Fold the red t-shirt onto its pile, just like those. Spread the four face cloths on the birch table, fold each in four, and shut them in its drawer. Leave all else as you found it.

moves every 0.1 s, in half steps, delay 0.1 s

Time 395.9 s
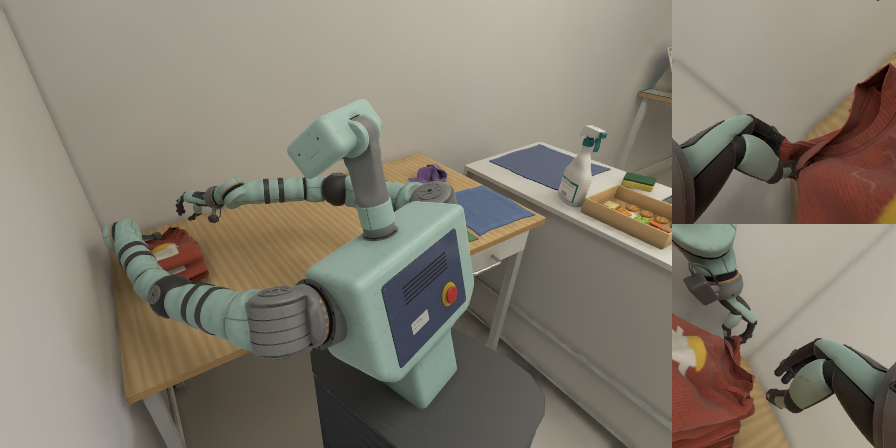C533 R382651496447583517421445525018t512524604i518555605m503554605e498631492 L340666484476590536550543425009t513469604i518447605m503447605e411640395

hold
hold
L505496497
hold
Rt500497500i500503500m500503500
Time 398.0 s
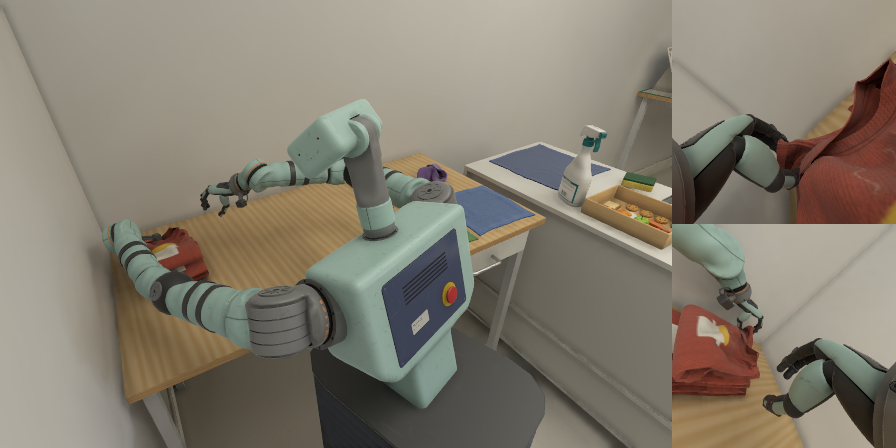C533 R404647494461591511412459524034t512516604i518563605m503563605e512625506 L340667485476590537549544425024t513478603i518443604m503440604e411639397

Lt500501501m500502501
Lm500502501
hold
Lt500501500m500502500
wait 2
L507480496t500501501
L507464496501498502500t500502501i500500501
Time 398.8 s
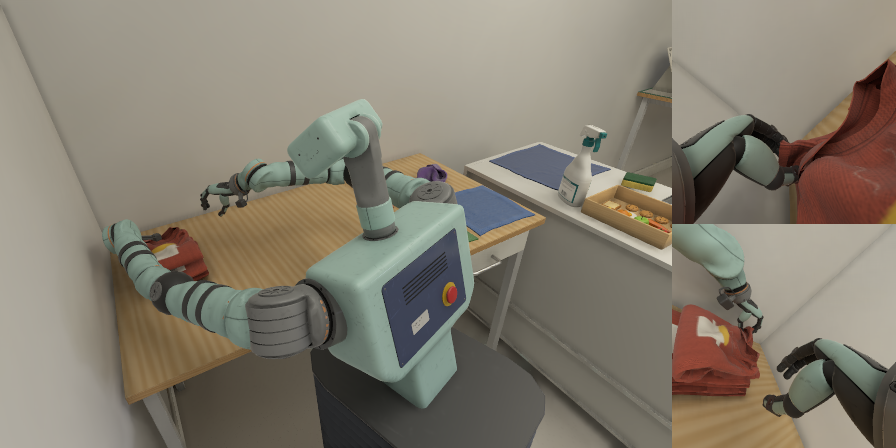C533 R404647494461591511412459525034t512516604i518563605m503563605e512625506 L340667485476590537549544425020t513477604i518445605m503444605e411639397

L507454496
L509452496m500501500
L517452494499498498500t500499500i500501500
L523452488496498497500t500503500i500494500m500494500
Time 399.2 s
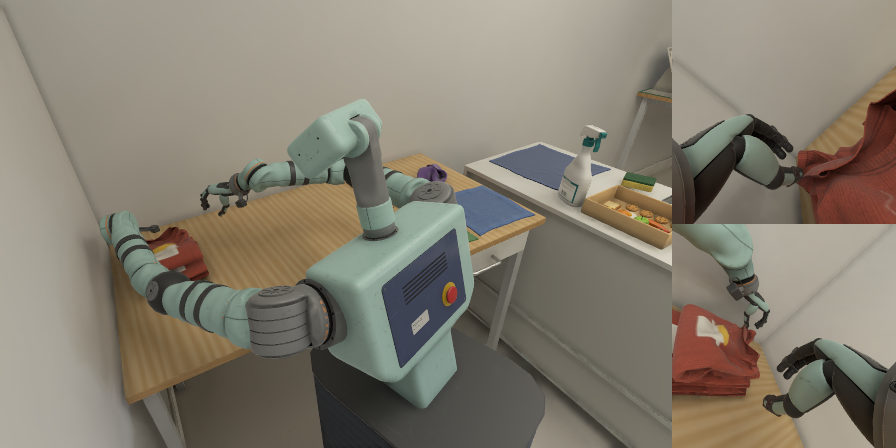C533 R404647494461591511412459525034t512516604i518563605m503563605e512625506 L340658485475590537550544425022t513479605i518445605m503445605e410638396

L531454482493498495500t500506500i500492500m500491500
L539460480490498494500
L539468480490496494500
L533476481490496494500
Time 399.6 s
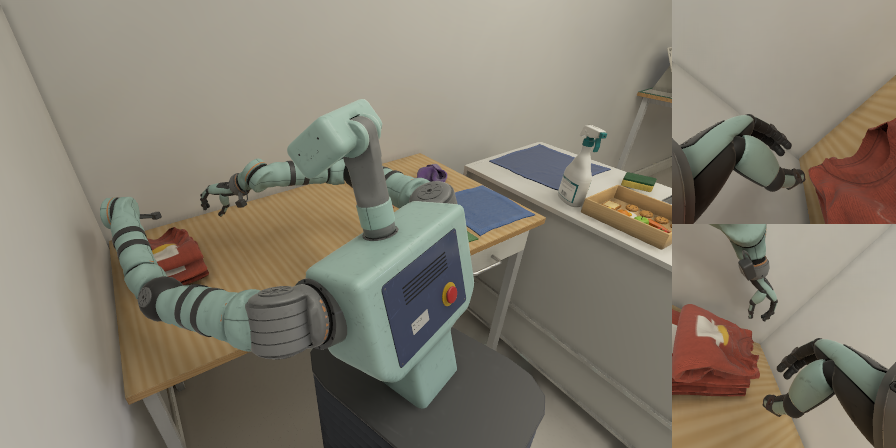C533 R404647494461591511412459524034t512516604i518563605m503563605e512625506 L346649481478592532552539424033t513483605i518438605m503438605e408638391

L521486487
hold
hold
hold
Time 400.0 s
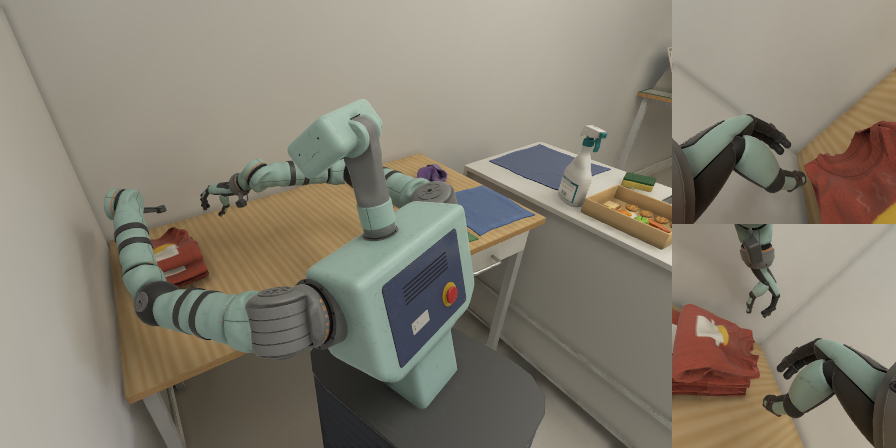C533 R404647494461591511412459525034t512516604i518563605m503563605e512625505 L350647479479594528555534424036t513485605i518437605m503436605e407638389

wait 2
L503496501
L501496502
L503496501
hold
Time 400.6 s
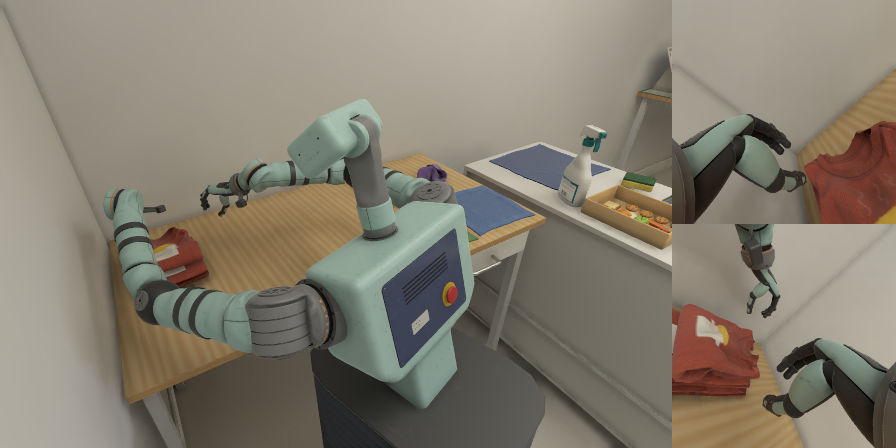C533 R404647494461591511412459525034t512516604i518563605m503563605e512625505 L350647479480594528555534424036t513485605i518437605m503436605e407638389

hold
hold
R506496481499504503500t500494501i500506500m500506500 L503496496499502498500t500493500i500506500m500505500
R509498464500506504500t500491501i500509500m500509500 L500496496i500511500m500511500
R508500453502508504500 L499496494499502498500i500506500
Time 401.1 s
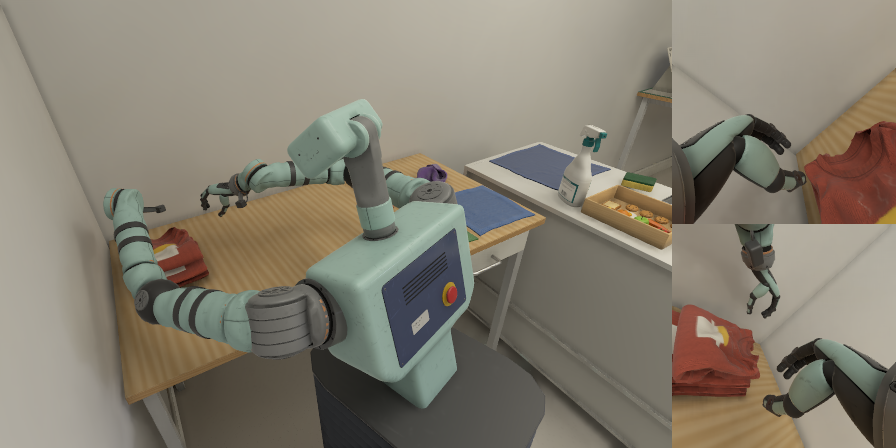C533 R404647492460591511413459526035t512515604i518564605m503564605e512626505 L350647479480594527554534423034t513484605i518438606m503437605e407638390

R507500447503510505500 L500496491497504499500t500494500i500506500m500505500
R504502442504510507500 L500494491t500495500m500503500
R501504439502510508500 L500494491499504498500t500493498i500507498m500502499
R497506441501512506500 L500496491497504499500t500498500i500501500m500501500
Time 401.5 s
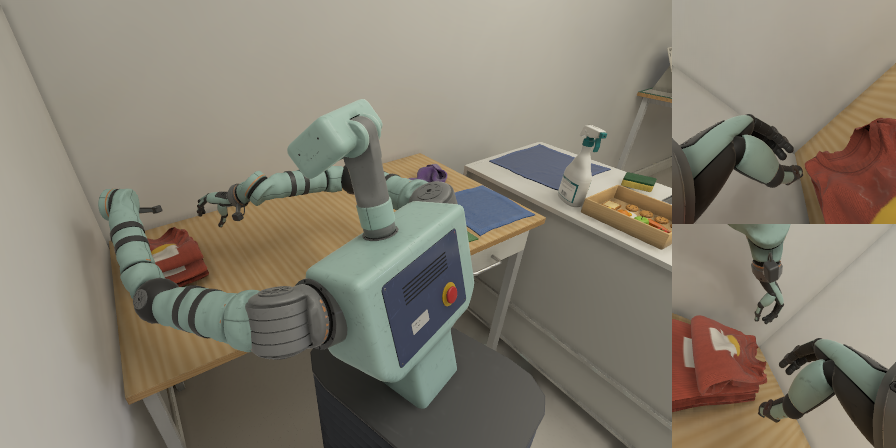C533 R405648481457589516416455531051t512508605i518571605m503571605e509629502 L349647478482595526553532422017t513476605i518446606m503446605e407637389

R494510443503512505500 L502496490497504499500
R486512446504512507500e461516459 L502496490496504497500
R480512452504514509500e461514454 L502496490i500499500
R473514455504516509500e458516447 L503496492497502499500
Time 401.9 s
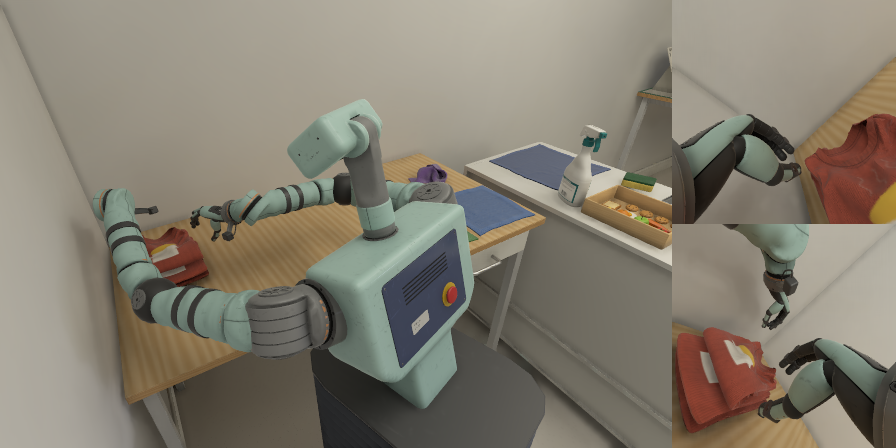C533 R402650469455587521422450538051t512507605i518572605m503571605e501634495 L349647476484596525551530419014t513474605i518448606m503447605e406636389

R468518458504516507500 L504498491496504497500
R460520460506516508500 L504498491496504497500
R455522460506516508500 L505496493497502499500
R460526464504514507500 L507498492496502497500
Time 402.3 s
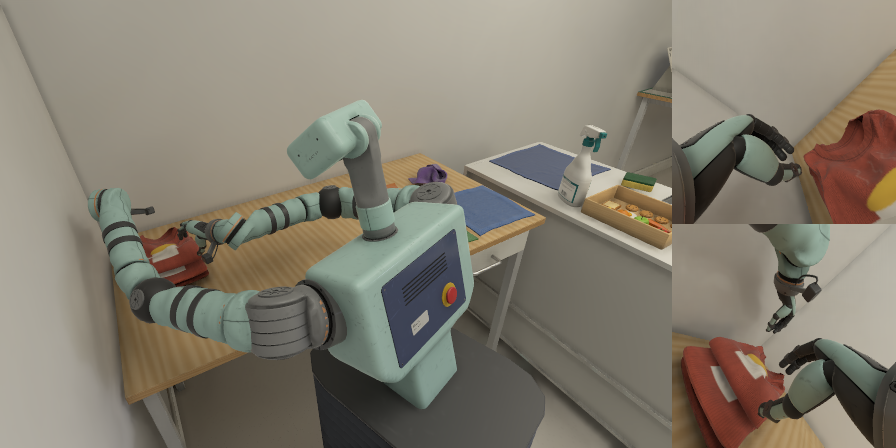C533 R394655460453583530430444545052t512507605i518572605m503571605e492637481 L349647474486596523550527417015t513474605i518447605m503447605e406636388

R464528473504512507500 L507500492496502497500
R471532492504508504500e481498449 L508502494496502500500
R477536507504504503500e487490466 L508502494495502498500
R478530518e489484474 L508502494496502497500
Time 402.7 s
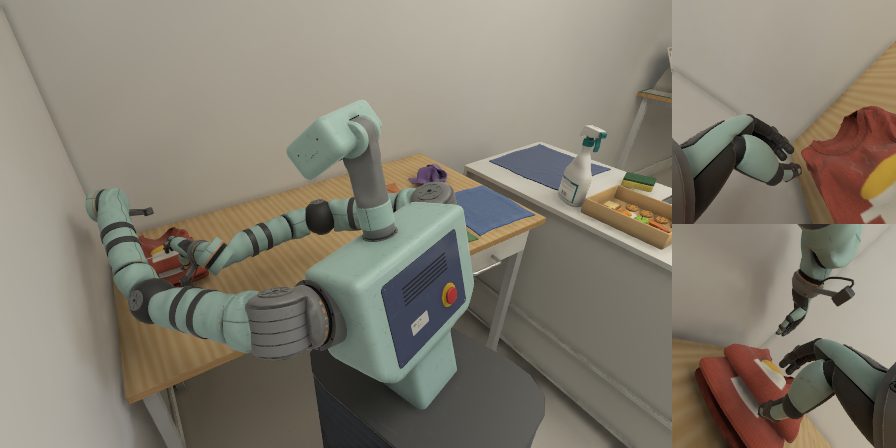C533 R385662454453580537437440549052t512507605i518572605m503571605e485639466 L349648473488597521549524416015t513474605i518447605m503447605e406636388

R476522523499500503500e489480474 L508502494
R478512522e488478472 L505500493497502499500
R480504519e488482472 L505498493
R491502513e493492481 L505498497
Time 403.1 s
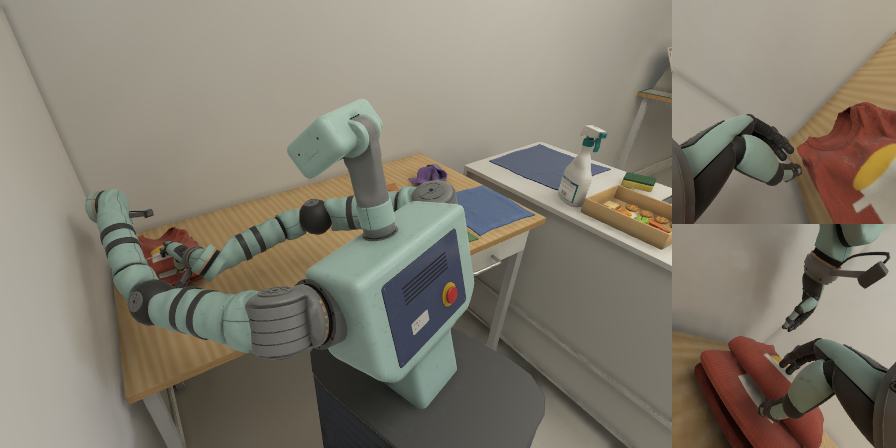C533 R379668459452579538439439550051t512508605i518572605m503571605e483634461 L350649471490598518548521415015t513474605i518447605m503447605e406636387

Rt500498499e496500493
R504498503
hold
Rt500497500
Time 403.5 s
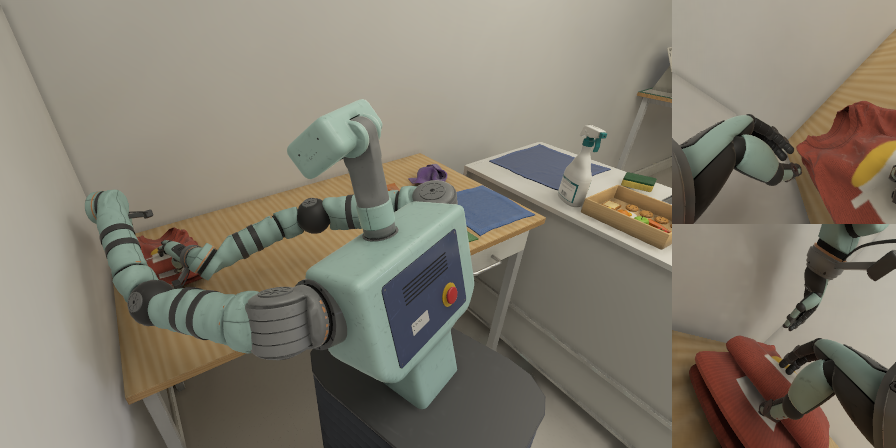C533 R377668461452579537438439550050t513508604i518572605m503571605e482633459 L350649471490598518548521415015t513474605i518447605m503447605e405636387

Re501512493
Re502520495
R504498500t500504500i499496500m500497500
R503500501t500510500i499491500m500491500
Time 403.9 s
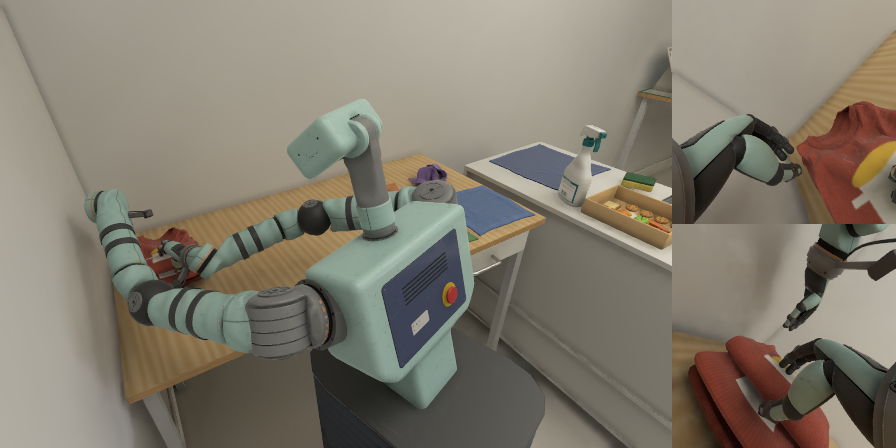C533 R377668461452579538438439550051t513508604i518572605m503571605e483635459 L350649471490598518548521415015t513474605i518447605m503447605e405636387

R503502501t500512500i500488500m500488500
R503502501t500511500i500488500m500488500
R503500501t500510500i500489500m500489500
R503500501t500502500i500498500m500499500e497494490
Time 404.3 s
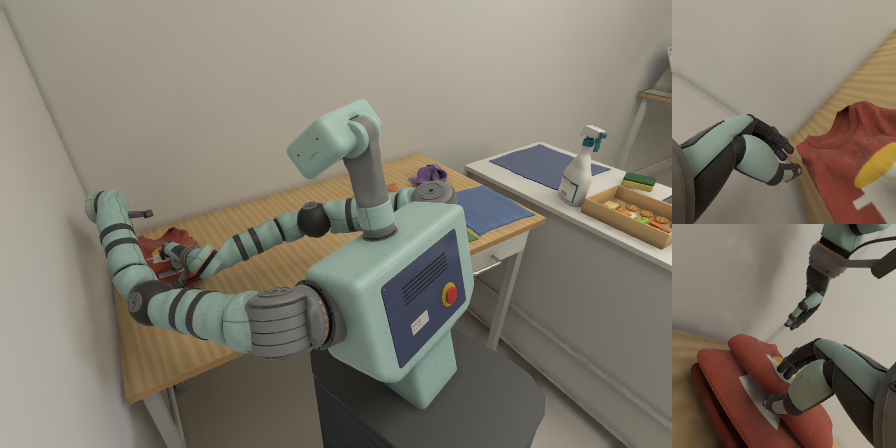C533 R377669461452579538438439550030t513518604i518561605m503561605e482636459 L350649471490598518548521415015t513474605i518447605m503447605e405636387

R504500503t501506499i500495499m500498499e497492490
R504500503t501507498i500495498m500497499e497498490
R504500500
R504502500
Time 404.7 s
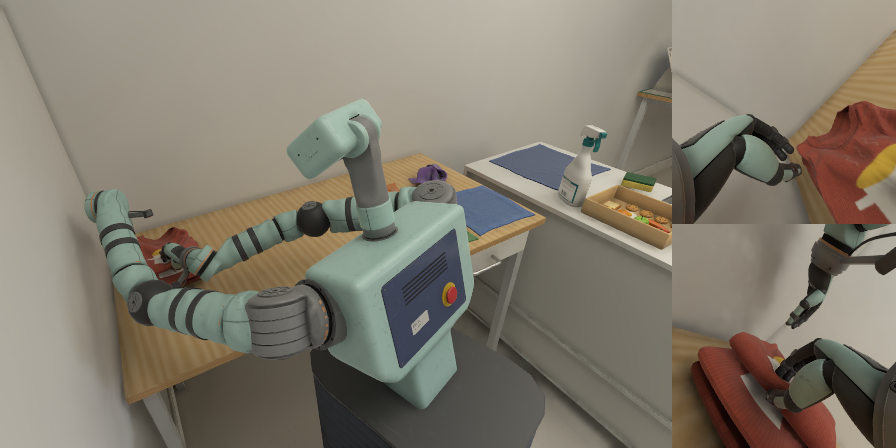C533 R377670461452579538439439550017t513525604i518554605m503556605e482634458 L350649471490598518548521415015t513474605i518447605m503447605e405636387

R504502503i500498500
R504500503t500502500e500512487
R503500501m500499500e500514487
Ri500498500m500498500
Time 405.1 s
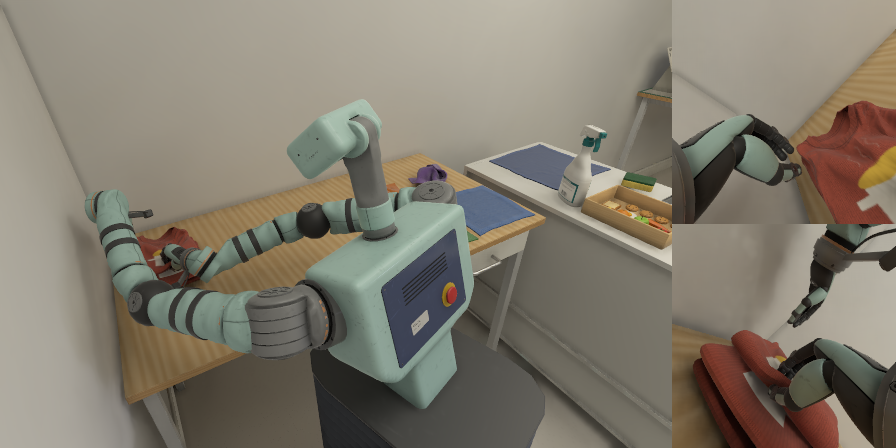C533 R376671461452579538438439550010t514529603i518551604m503553604e482636457 L350649471490598518548521415015t513474605i518447605m503447605e405636387

Rt500502500
Ri500498500m500498500
hold
Rt499499500
Rt499498501i500500501
Rt499497501i500501500
Rt499497501i500501500
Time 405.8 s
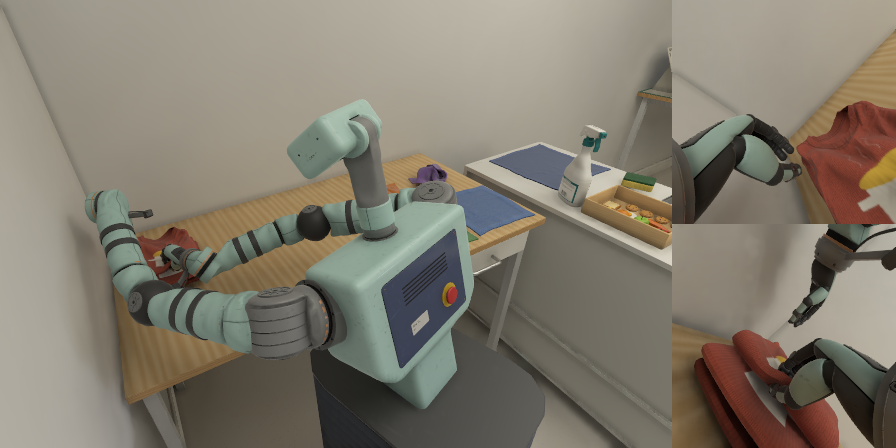C533 R376672462452579538438439550007t513531603i518549605m503551605e482636456 L350649471490598518548521415015t513474605i518447605m503447605e405636387

Rt499497501i500501500
Rt499497501
Rt500499500
R506496499t500503499i500497499m500498499
Rt500504499i500496499m500498500
R505494502
hold
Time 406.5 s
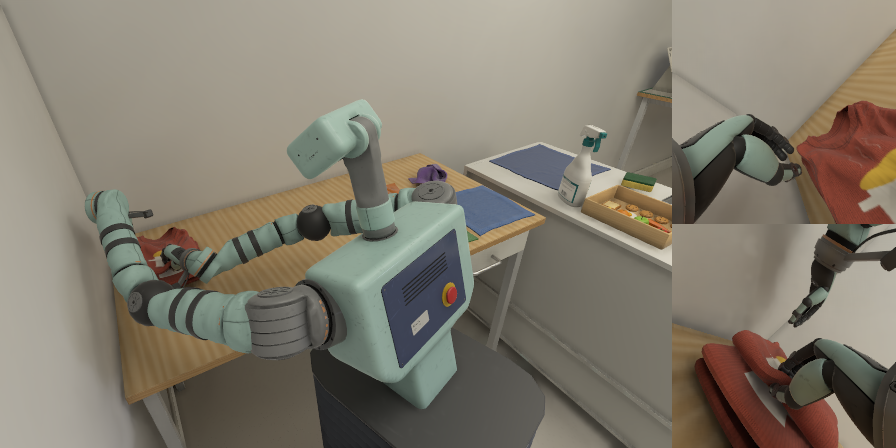C533 R376672461452579538438439550004t513532603i518548604m503550604e482637457 L350649471490598518548521415015t513474605i518447605m503447605e405636387

Rm500498500
Rt500502500i500498500
hold
Rt500503499i500497499
Rt500504499m500498499
Ri500497499
hold
R507496501
hold
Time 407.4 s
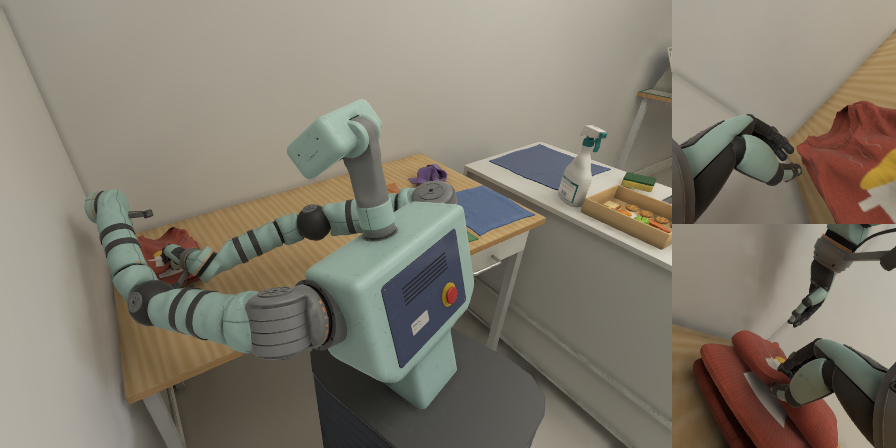C533 R376671462452579538438439550002t513533603i518547604m503548605e482636457 L350649471490598518548521415015t513474605i518447605m503447605e405636387

hold
hold
R508496494e497494495
R512496487e498492496
R512494487e499494498
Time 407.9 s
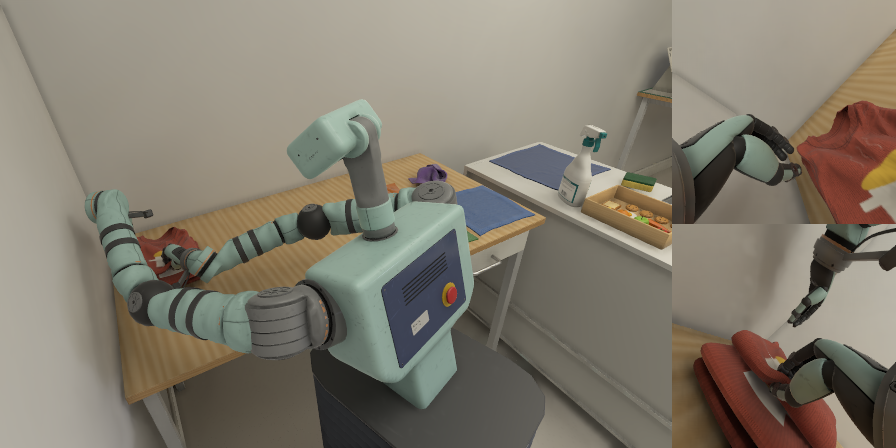C533 R377672461452579538439439550002t513533603i518547604m503548605e482636457 L350649471490598518548521415015t513474605i518447605m503447605e405636387

R513494489e497496499
R513496489e500498500
R512496487e499500498
R512496487
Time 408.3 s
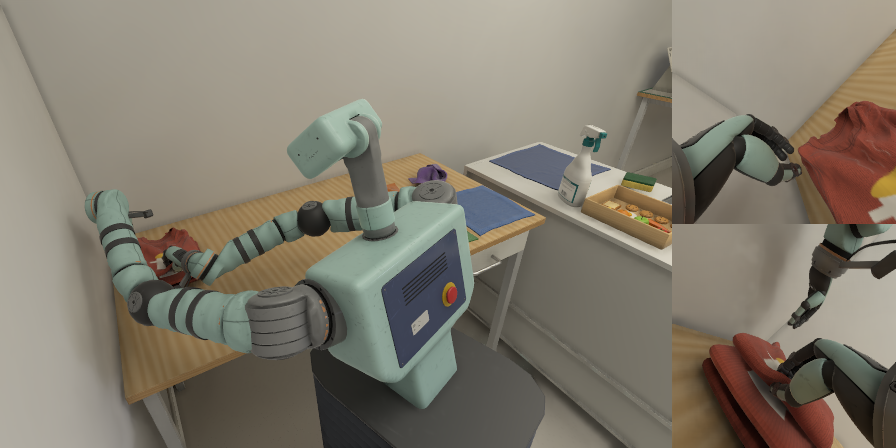C533 R378671459452579538439439550002t513533603i518547604m503548605e482634458 L350649471490598518548521415015t513474605i518447605m503447605e405636387

R513496487
R513496487
R512496487
hold
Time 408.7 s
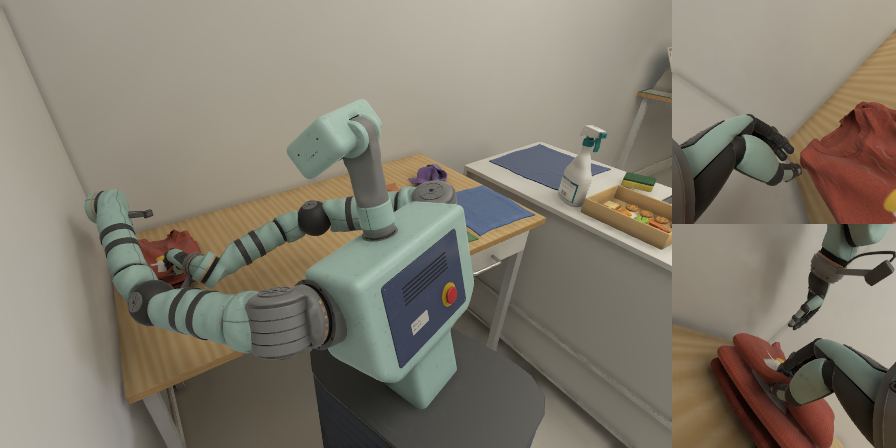C533 R380671456452579538439439550002t513533603i518547604m503548605e482635459 L350649471490598518548521415015t513474605i518447605m503447605e405636387

hold
hold
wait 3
L511506499
L517516498
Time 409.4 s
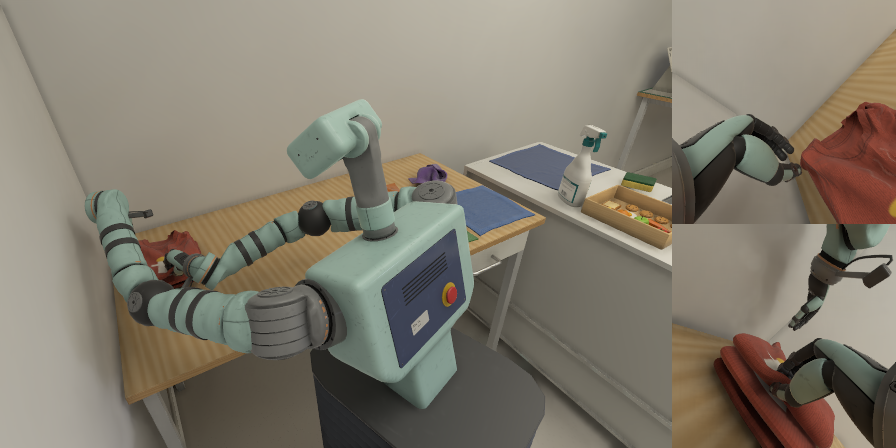C533 R380671455452579538438439550002t513533603i518547604m503548605e483635459 L350649471490598518548521415015t513474605i518447605m503447605e405636387

L519522497
L517524498
L515528499503500501500
L514528502
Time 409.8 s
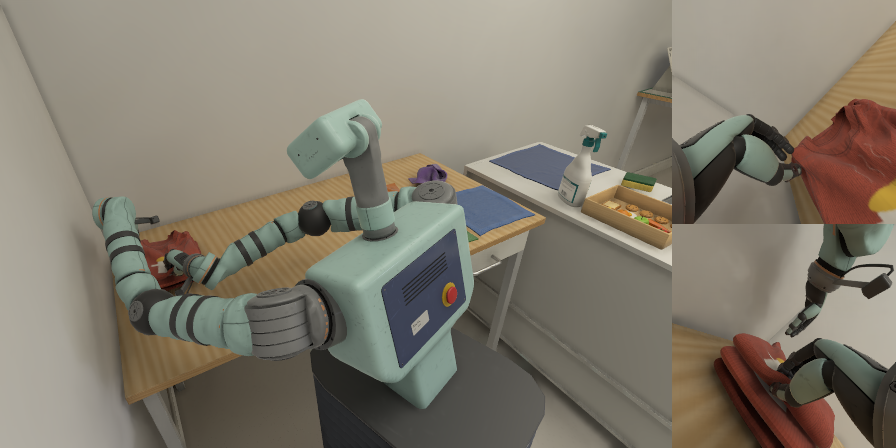C533 R380671455452579538438439550002t513533603i518547604m503548605e483635459 L353655471490598518548521415015t513474605i518447605m503447605e406641385

L510532502504500503500
L505536502504500504500
L499536507506500504500
L493534513509498504500
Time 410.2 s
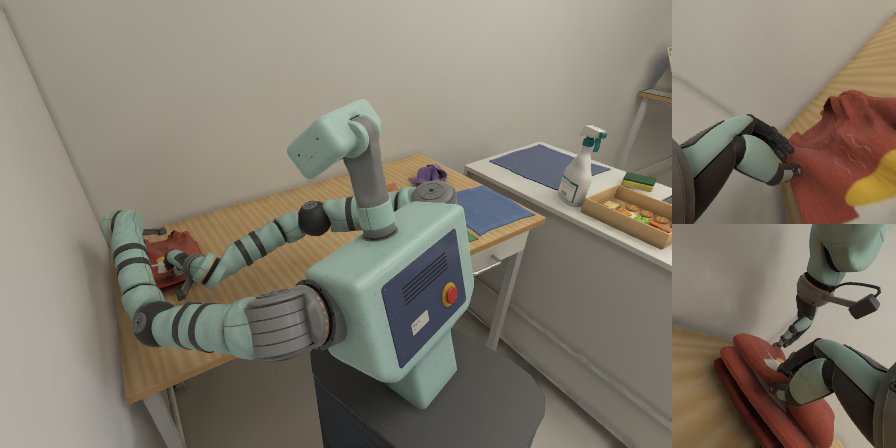C533 R380671455452579538438439550002t513533603i518547604m503548605e483635459 L354663472488597521547525415015t513474605i518447605m503447605e407647382

L485520519510498506500
L479508526513498507500
L475500530513496509500
L472498534513494509500
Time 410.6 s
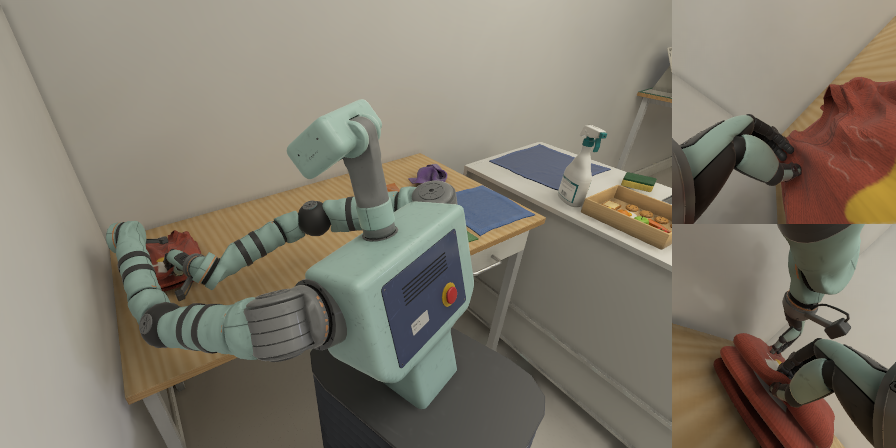C533 R380671455452579538438439550002t513533603i518547604m503548605e483635459 L350668476484594529547533418015t513474605i518447605m503447605e409649385

L471500535516494510500
L471500535517494512500
L474500529514494511500t500499499
L482498522511496508500
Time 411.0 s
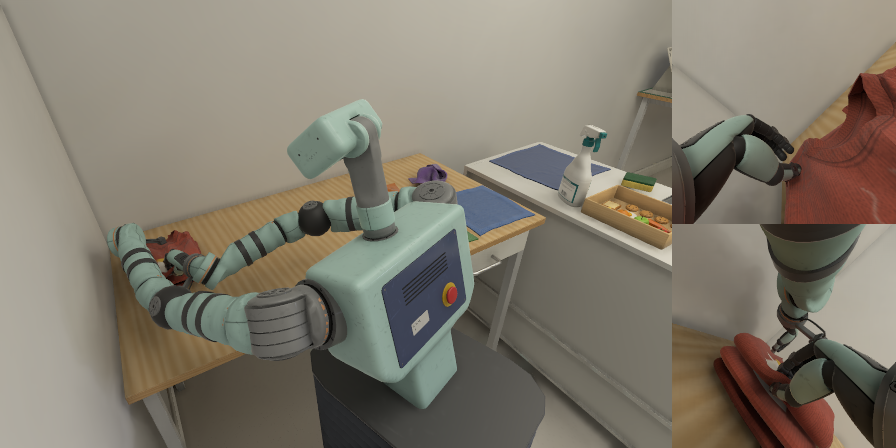C533 R380671455452579538438439550002t513533603i518547604m503548605e483635459 L343669485476589538548545425015t513474605i518447605m503447605e411644394

L493490513507498505500
L504480503
L507468496
L509460496t500501501
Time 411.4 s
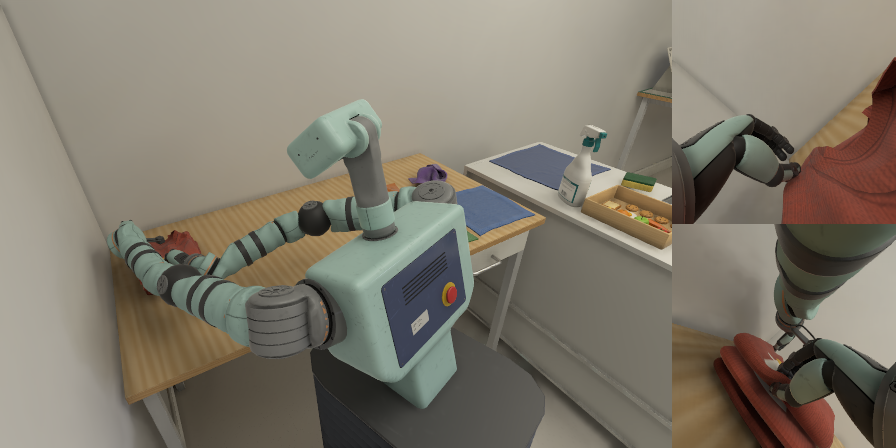C533 R380671455452579538438439550002t513533603i518547604m503548605e483635459 L339668489472586543547551428014t513473604i518447605m503447605e414638401

L510460497
L511464499
L511476499
L509488496
